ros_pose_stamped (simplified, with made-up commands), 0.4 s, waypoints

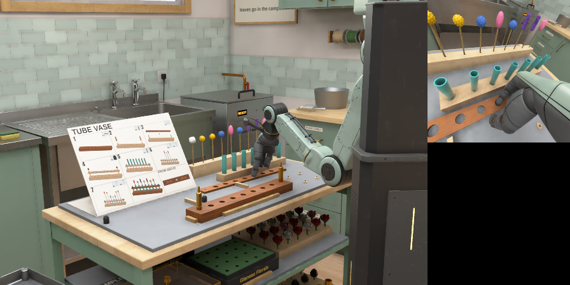R 550 330 42, -21 28 -94, 97 -9 -24, 16, tips 19 31 149, 20 80 150, 8 53 90, -13 49 80. Base. Camera -1382 484 592, 98 0 -22, 0 -100 -1
pose: {position: {x: 0.5504, y: 0.3303, z: 0.0420}, orientation: {x: -0.737, y: -0.652, z: -0.014, w: 0.174}}
gripper: {position: 0.0160}
thumb: {thumb_x: 0.0191, thumb_y: 0.0314, thumb_z: 0.1488}
index: {index_x: 0.0204, index_y: 0.0803, index_z: 0.1502}
middle: {middle_x: 0.0075, middle_y: 0.0525, middle_z: 0.0896}
ring: {ring_x: -0.0135, ring_y: 0.0486, ring_z: 0.0796}
base: {forward: 0.0000, left: 0.0000, turn_left: 0.000}

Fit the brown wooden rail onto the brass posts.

pose: {position: {x: 0.5813, y: 0.2962, z: 0.0388}, orientation: {x: -0.737, y: -0.652, z: -0.015, w: 0.174}}
gripper: {position: 0.0166}
thumb: {thumb_x: 0.0192, thumb_y: 0.0309, thumb_z: 0.1488}
index: {index_x: 0.0196, index_y: 0.0812, index_z: 0.1504}
middle: {middle_x: 0.0074, middle_y: 0.0524, middle_z: 0.0895}
ring: {ring_x: -0.0135, ring_y: 0.0485, ring_z: 0.0792}
base: {forward: -0.0001, left: 0.0000, turn_left: 0.000}
